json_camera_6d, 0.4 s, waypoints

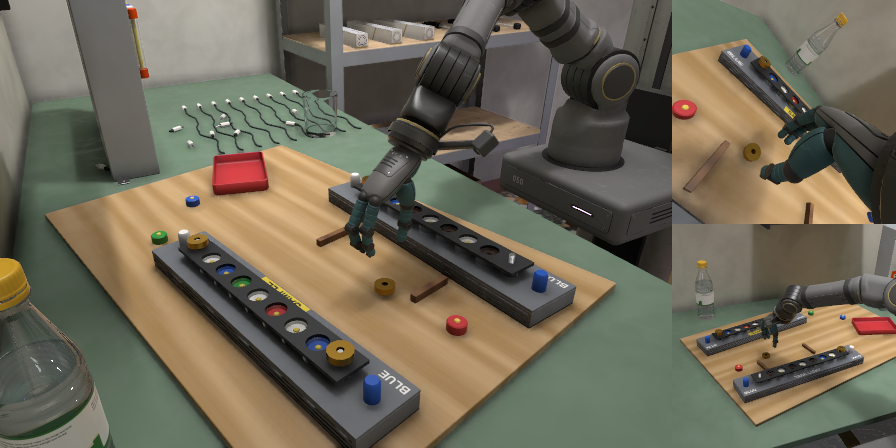R 62 20 654, 3 88 47, -81 29 -50, 43, tips 13 11 105, 18 67 106, 4 67 106. Base. Camera 411, -3 -88 -47
{"arm": {"position": [0.062, 0.020, 0.654], "rotation": [0.581, 0.370, -0.725, -0.813, 0.292, -0.503], "gripper": 0.043, "thumb": [0.013, 0.011, 0.105], "index": [0.018, 0.067, 0.106], "middle": [0.004, 0.067, 0.106]}, "base": [0.000, 0.000, 0.000]}

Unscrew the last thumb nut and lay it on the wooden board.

{"arm": {"position": [0.061, -0.017, 0.695], "rotation": [0.142, 0.463, -0.875, -0.990, 0.089, -0.113], "gripper": 0.044, "thumb": [0.013, 0.011, 0.105], "index": [0.018, 0.067, 0.106], "middle": [0.004, 0.067, 0.106]}, "base": [0.000, 0.000, 0.000]}
